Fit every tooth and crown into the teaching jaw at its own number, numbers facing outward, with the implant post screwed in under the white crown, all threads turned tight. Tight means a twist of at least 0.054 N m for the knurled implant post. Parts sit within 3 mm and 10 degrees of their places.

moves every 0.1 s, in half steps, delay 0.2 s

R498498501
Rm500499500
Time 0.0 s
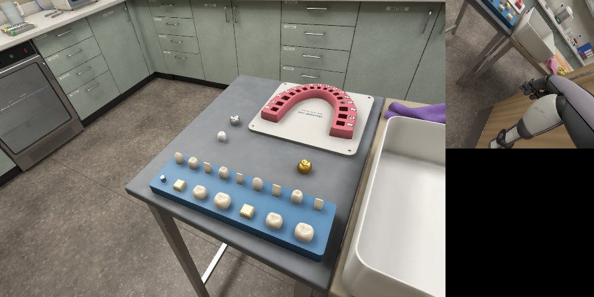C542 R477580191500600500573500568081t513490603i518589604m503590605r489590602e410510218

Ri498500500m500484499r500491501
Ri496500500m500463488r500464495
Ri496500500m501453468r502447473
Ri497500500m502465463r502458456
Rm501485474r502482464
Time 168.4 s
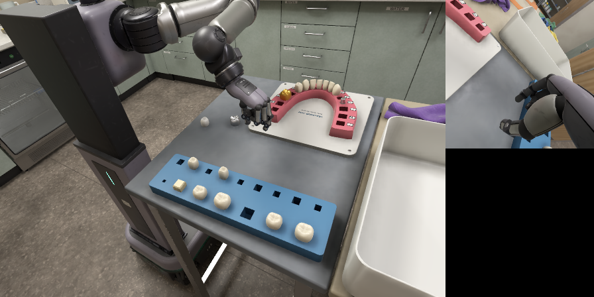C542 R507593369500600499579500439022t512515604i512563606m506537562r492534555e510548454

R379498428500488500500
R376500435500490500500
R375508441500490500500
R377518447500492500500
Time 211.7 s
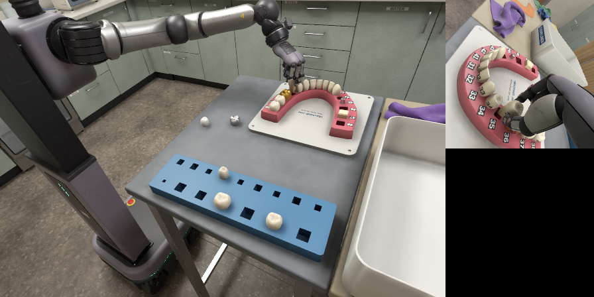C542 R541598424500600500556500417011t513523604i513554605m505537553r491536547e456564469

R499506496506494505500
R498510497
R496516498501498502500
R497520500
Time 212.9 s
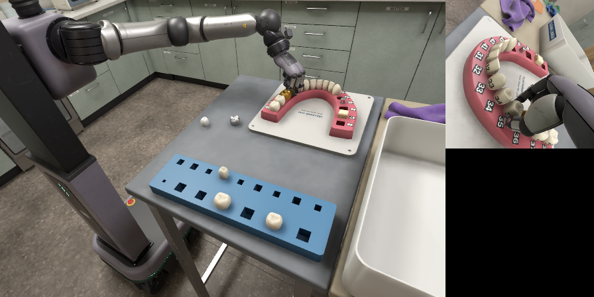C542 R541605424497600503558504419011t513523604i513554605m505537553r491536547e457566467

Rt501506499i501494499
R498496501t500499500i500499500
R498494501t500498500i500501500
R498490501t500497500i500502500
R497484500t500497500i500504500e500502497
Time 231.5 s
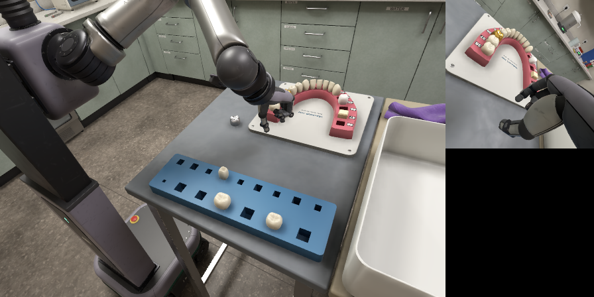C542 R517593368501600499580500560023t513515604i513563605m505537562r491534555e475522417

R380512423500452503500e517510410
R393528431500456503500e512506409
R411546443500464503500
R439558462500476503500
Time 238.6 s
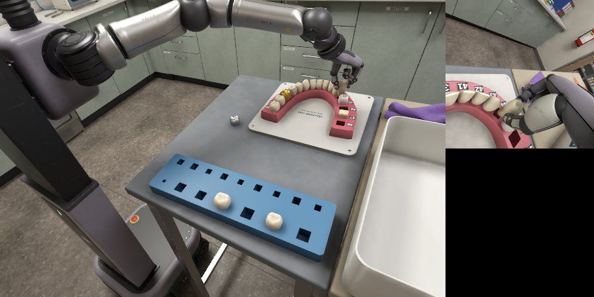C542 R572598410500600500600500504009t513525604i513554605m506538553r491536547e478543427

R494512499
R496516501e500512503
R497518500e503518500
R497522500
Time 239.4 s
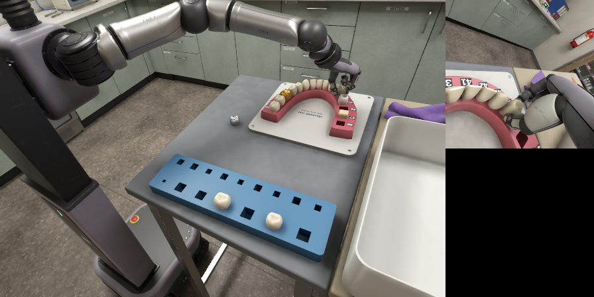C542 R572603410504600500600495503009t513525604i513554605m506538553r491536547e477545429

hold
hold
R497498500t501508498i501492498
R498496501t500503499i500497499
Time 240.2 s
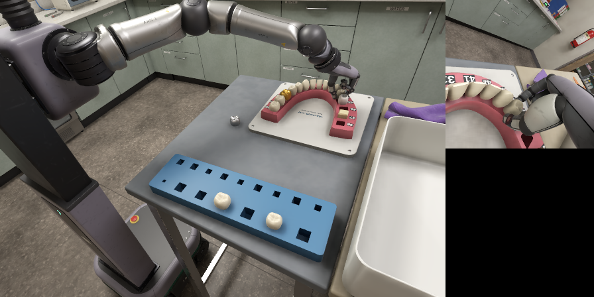C542 R572605410504600501600496503011t513523604i513556605m506538553r491536547e477546429

R494460499500498500500t500490500i500510500m500499504r500499504
R488448501500496500500t500491500m500499506
R467446499500490500500m500499506r500499504e482458520
R443450499500482500500m500500505r500499504e473446528
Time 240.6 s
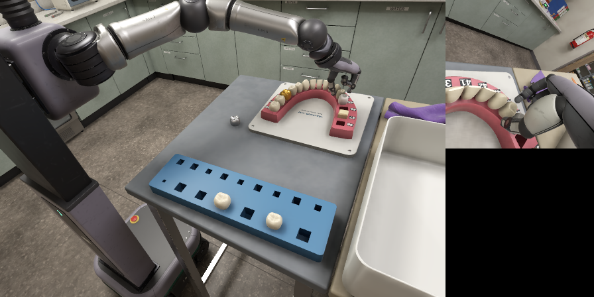C542 R572601410504600501600496504021t513517604i513563605m506537555r491535549e477544429

R423462498500470500500r500499504e467440530
R410474497498460501500m500500502e469438522
R407486497500454503500e471446515
R407492497500450503500r500500501
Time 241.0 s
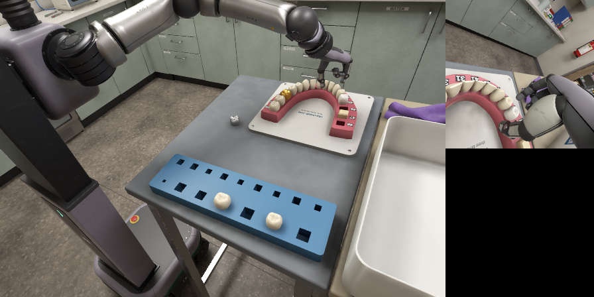C542 R563594410505600501599495516027t513512604i513567605m506537561r491534554e473536433

R407496497500450503500
R404498496500450503500
R404498496500450503500
R403498497500450503500e484472501
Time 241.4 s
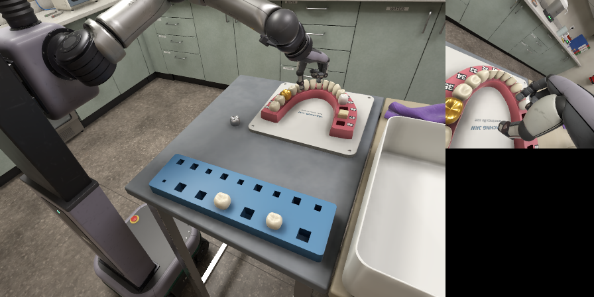C542 R548592409503600501591496542027t513512604i513567605m506536562r491534555e468527435

R404498496500450503500
R406500498498450501500
R406500498498450501500
R406500498500450503500
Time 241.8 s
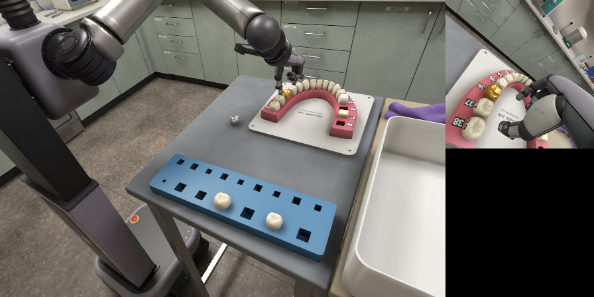C542 R532592409502600501575497566027t513512604i513567605m506536562r491534555e465521436

R404500496500450503500e490486500
R407504497500450503500e491492501
R407510497500450503500e493496505
R410520497498450501500e497500502
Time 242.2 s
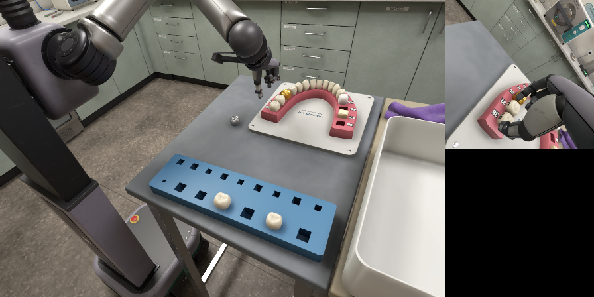C542 R517593408502600501553498585027t513512604i513567605m506536562r491534555e462517436

R414532496498450501500e504508502
R423546498498450501500
R443554499500452503500
R460558499498456501500
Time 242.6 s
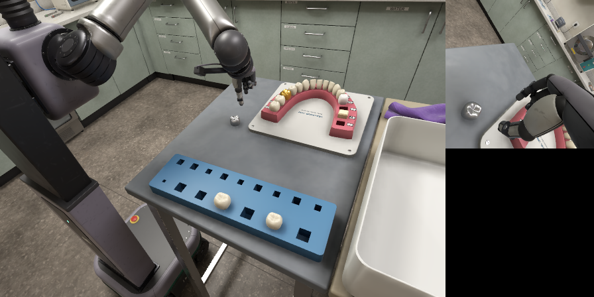C542 R502596408501600501527499596027t513512604i513567605m506536562r491534555e461517436

R478548500498466501500
R488536501498476501500
R496520501498486501500
hold
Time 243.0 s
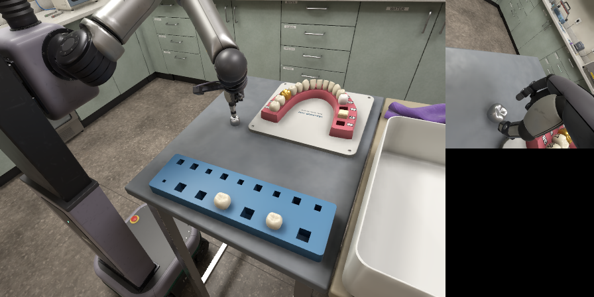C542 R496605407500600500504500600027t513512604i513567605m506536562r491534555e465521436

R497502500500498500500
hold
hold
hold
R498508501500504500500e504510502
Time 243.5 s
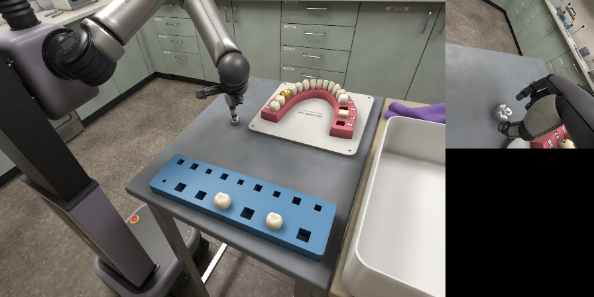C542 R496607407500600500499500600027t513512604i513567605m506536562r491534555e466523435

R498516501500506500500
R498524501500510500500
R500526500500510500500
R500528500499510498500
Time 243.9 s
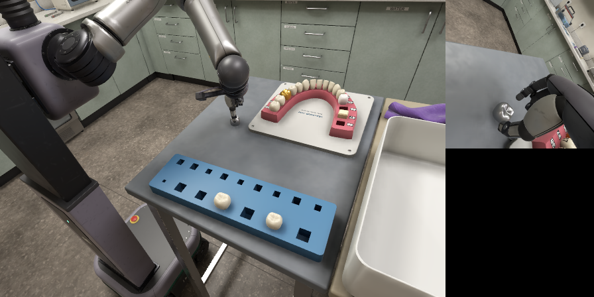C542 R496609408500600500501500600027t513512604i513567605m506536562r491534555e467524435

R498526501499508498500
R498518501499506498500
R497508500500504500500
hold
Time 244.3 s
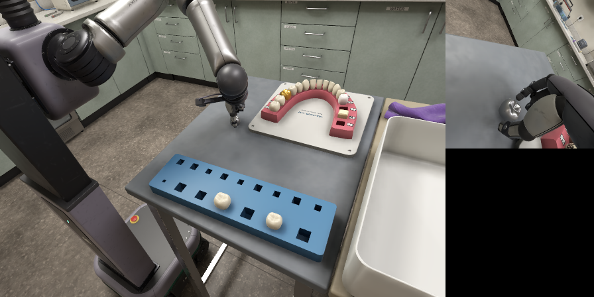C542 R496614407500600500507500600027t513512604i513567605m506536562r491534555e468525435

hold
R498498501
hold
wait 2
R500500503
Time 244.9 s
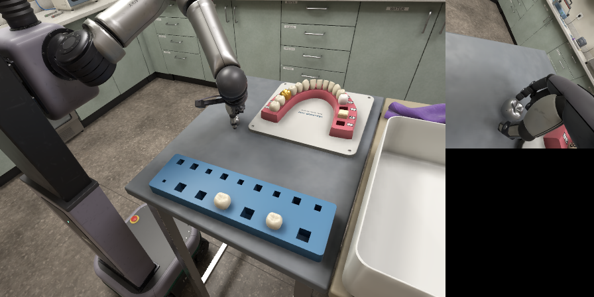C542 R496615407500600500508500600027t513512604i513567605m506536562r491534555e468526434

hold
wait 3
R497498500500498500500t500505500i500495500
R496500498502494499500
Ri500495500
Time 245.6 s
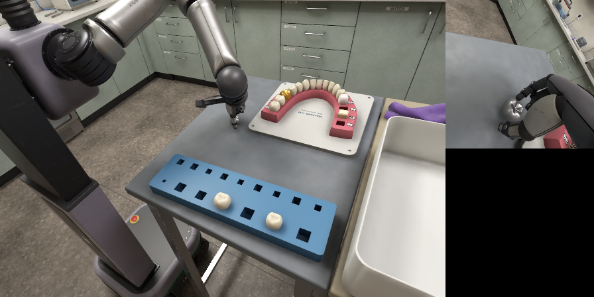C542 R496615408500600500508500600027t513512604i513567605m506536562r491534555e468526434

Rt500504500i500495500
Ri500496500
Rt500504500i500496500
R498498501t500504500i500495500
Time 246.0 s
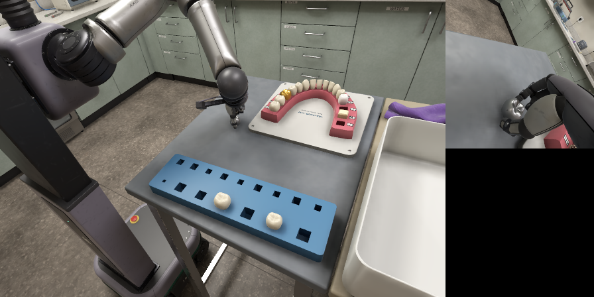C542 R496615407500600501505499600019t513517604i513561605m506536562r491534555e469526434

R498496501t500501500i500498500
R498490501t499503499i500496499
R498480501500502500500t500508498i501492498m500500498r500500498
R500462500500510500500t500511497i501490497m500500497e485484510
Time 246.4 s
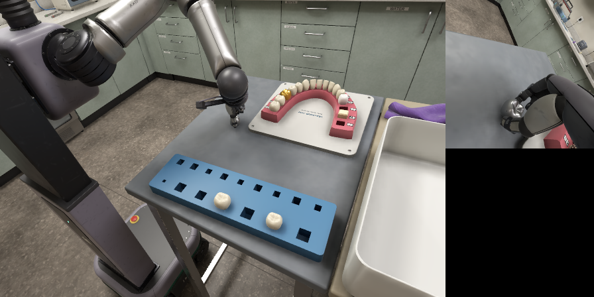C542 R496615408500600501505499600015t513519605i513558606m506536562r491534555e469526434

R502448499500520500500r500500497
R509438496500532500500t501511498i501489497m500500497
R517436496500542500500r500500498
R527438493500548500500m500500497r500500498
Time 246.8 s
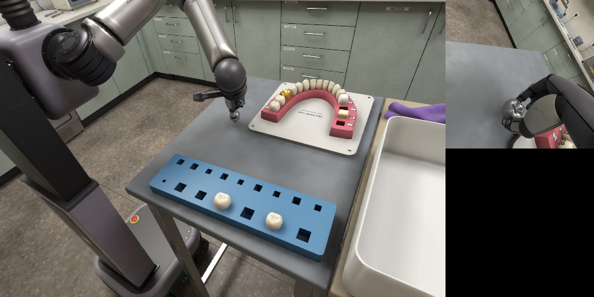C542 R496609407500600500512500599013t513521604i512556605m506536559r491534553e467524435

R536442492500550500500r500500498
R545452488500550500500e483484507
R554460487500550500500m500500498r500501498
R558470486500550500500
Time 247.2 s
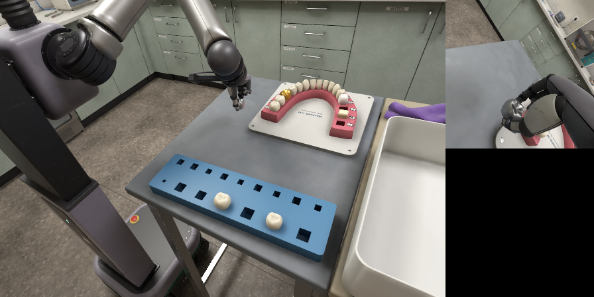C542 R501599406500600500538500592013t513521604i512556605m506537556r491534550e462517436

R563478485499550498500
R565484484499550498500m500501498r500501498
R565490484499550498500
R566494483500550500500e510518503
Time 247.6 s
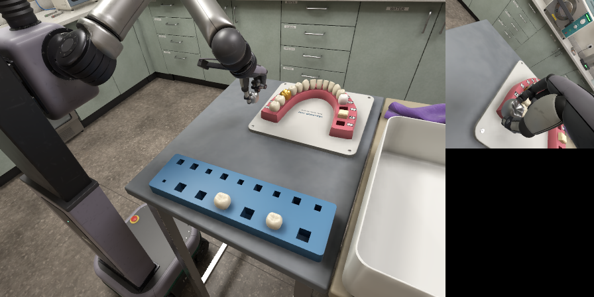C542 R511594404500600500563500577013t513521604i512556605m506537554r491535549e461516436

R566496483500550500500
R566498483500550500500
R566498483499552498500
R565498484499552498500
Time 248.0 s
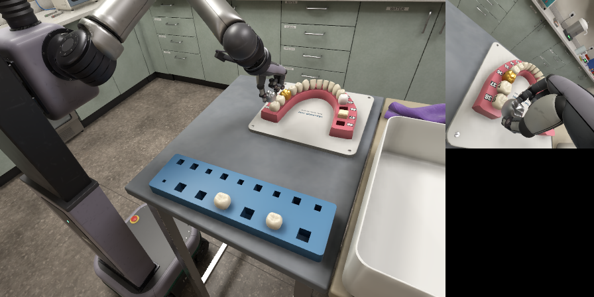C542 R523593401499600500583500556014t513521604i512556605m506538553r491536547e462518437

R565498484499550498500
R565498484499550498500
R566498483499550498500e518532502
R566498483500550497500e518536502
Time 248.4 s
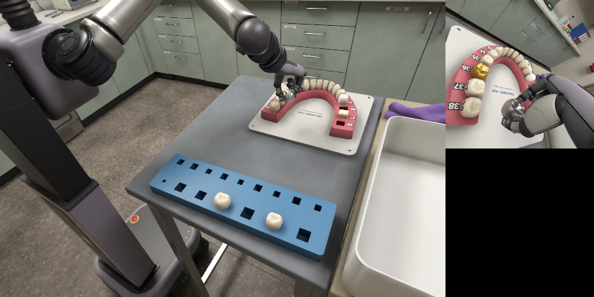C542 R534593398499600500596501529014t513521604i512556605m506538553r491536547e464521437

R566498483500550497500
R566498483499550498500
R566498483500550500500
R566500483500552500500
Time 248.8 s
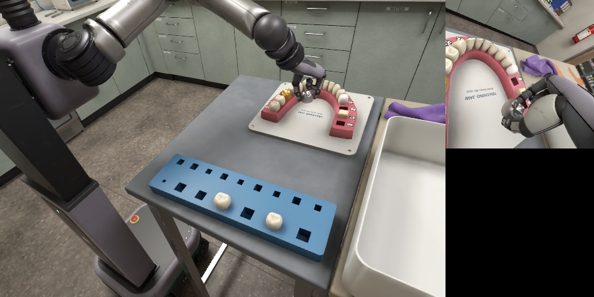C542 R545593395500600500600500501014t513521604i512556605m506538553r491536547e467527437

R566500483500552497500
R566502483500550497500
R563506485500546497500
R554518487499534498500
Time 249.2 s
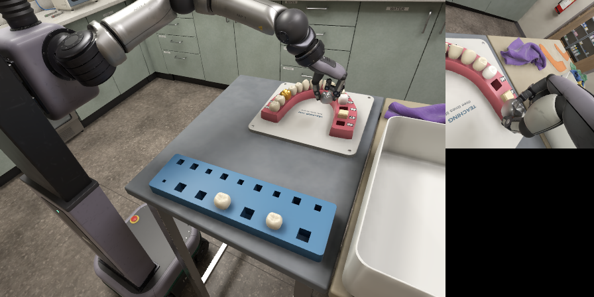C542 R557594392499600500596501472014t513521604i512556605m506538553r491536547e471534435

R541528489499522498500
R524530493
R509526496e508528490
R500516500
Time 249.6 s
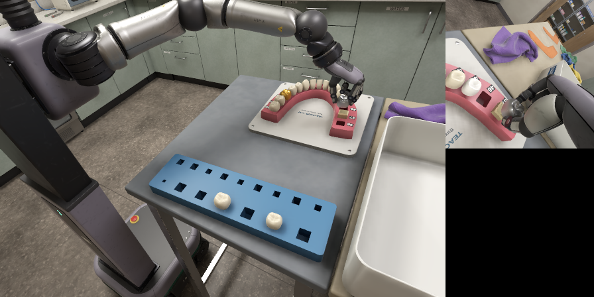C542 R566597390499600499589500454014t513521604i512556605m506538553r491536547e476544430

R497508500
hold
hold
hold
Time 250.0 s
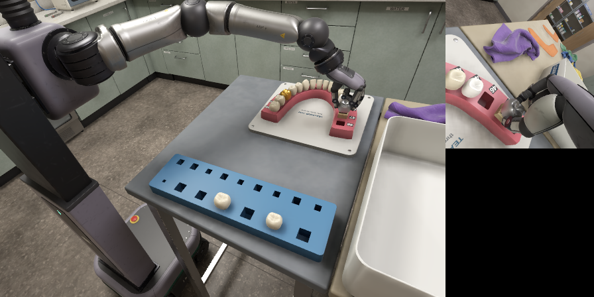C542 R567600390500600500589500454014t513521604i512556605m506538553r491536547e477547429

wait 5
R496498501501506502500
R496500501501510502500
R496504501501510502500
R497508500
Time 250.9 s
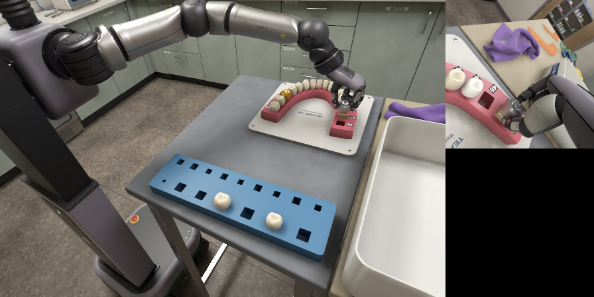C542 R567600390499600500588500452014t513521604i512556605m506538553r491536547e477547429

R497514500
R497518500
R497518500
R497516500
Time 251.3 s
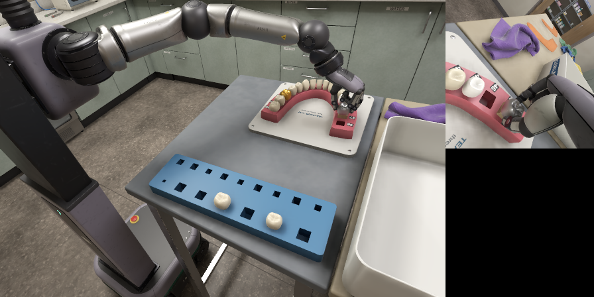C542 R567602390499600500586501449014t513521604i512556605m506538553r491536547e478549429

R497510500
hold
hold
hold
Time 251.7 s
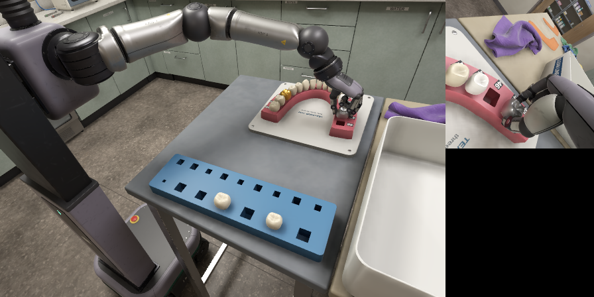C542 R567605389499600500586501449014t513521604i512556605m506538553r491536547e478550429

Rt500506499i501495499
R498496501t500499500i500499500
R498494501t500498500i500501500
R498492501t500497500i500503500
R497486500t500497500i500504500
R496476501t500494500i500507500m500499502r500499502
R493460497i500506500m500500505r500499504
